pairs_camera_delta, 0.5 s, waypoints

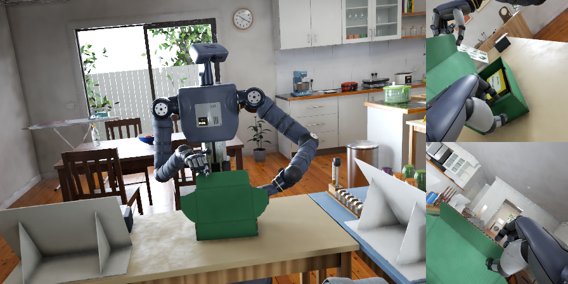R -27 137 1356, 33 79 -52, 19 -60 -78, 23, tips 15 21 125, 15 73 126, 6 44 74, -10 40 66, -21 39 60. L 169 283 1439, -25 95 19, 97 24 8, 17, tips 15 -24 124, 15 -69 125, 6 -43 74, -10 -40 66, -22 -39 60. Base. Camera 659, -9 -97 -21

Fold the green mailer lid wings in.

R: position x=-1 y=+1 z=+2 rotation rx=-6.5 ry=+1.7 rz=-2.6 grip=-15 thumb thumb_x=+0 thumb_y=+10 thumb_z=+0 index index_x=+0 index_y=-11 index_z=+0 middle middle_x=+0 middle_y=+0 middle_z=+0 ring ring_x=+0 ring_y=+0 ring_z=+0 little little_x=+0 little_y=+0 little_z=+0 | L: position x=+0 y=+0 z=+0 grip=-13 thumb thumb_x=+0 thumb_y=-8 thumb_z=+0 index index_x=+0 index_y=+9 index_z=+0 middle middle_x=+0 middle_y=+0 middle_z=+0 ring ring_x=+0 ring_y=+0 ring_z=+0 little little_x=+0 little_y=+0 little_z=+0 | base forward=+0 left=+0 turn_left=+0.0
